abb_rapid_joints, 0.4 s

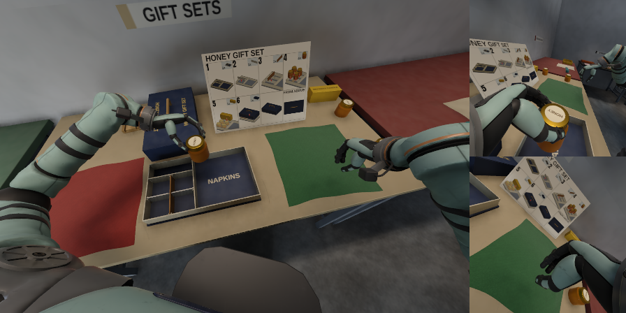R joints 39 49 -13 135 91 -125 83, 447 -201 141, 0 0 -100, 97 26 0, 13, tips 12 26 104, 18 52 106, 3 52 105. L joints 23 66 -3 114 139 -75 38, 415 206 183, -41 -71 -57, -87 50 0, 45, tips 12 -10 105, 17 -67 105, 3 -68 105. Torso joints 201. Base. Camera 163 18 510, 56 16 -82, 22 -97 -4
T_ROB_R: MoveAbsJ [38.9,48.8,-12.6,135.1,91.3,-125.1,82.9], vmax, fine, tool0;
T_ROB_R: g_MoveTo 13.3;
T_ROB_R: Set_thumb [12.5,26.0,104.3];
T_ROB_R: Set_index [18.2,51.8,105.8];
T_ROB_R: Set_middle [3.5,52.0,105.2];
T_ROB_L: MoveAbsJ [22.9,65.8,-3.0,114.5,138.5,-74.5,38.0], vmax, fine, tool0;
T_ROB_L: g_MoveTo 45.0;
T_ROB_L: Set_thumb [11.9,-9.7,104.5];
T_ROB_L: Set_index [17.0,-66.9,105.3];
T_ROB_L: Set_middle [3.1,-67.6,105.4];
Set_torso [200.5];
Set_base [0.0,0.0,0.0];

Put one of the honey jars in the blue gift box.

T_ROB_R: MoveAbsJ [38.8,48.8,-12.5,135.1,91.2,-125.1,82.8], vmax, fine, tool0;
T_ROB_R: Set_thumb [12.5,25.3,104.0];
T_ROB_R: Set_middle [3.5,52.2,105.3];
T_ROB_L: MoveAbsJ [23.0,65.9,-3.1,114.5,138.6,-74.6,38.1], vmax, fine, tool0;
T_ROB_L: g_MoveTo 29.9;
T_ROB_L: Set_thumb [15.8,-34.7,99.5];
T_ROB_L: Set_index [17.0,-50.9,102.3];
T_ROB_L: Set_middle [3.2,-59.5,103.5];
Set_base [11.3,-19.6,12.3];
